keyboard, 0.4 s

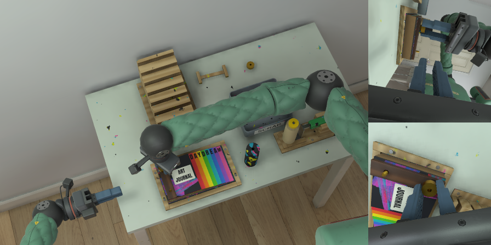R -123 1643 591, 1 100 0, -78 0 63, 23. L -251 1625 510, 94 0 33, 0 -100 0, 12. Base. Camera 1708, -3 91 41, 100 4 0

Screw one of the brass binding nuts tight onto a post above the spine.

R> q3 z10
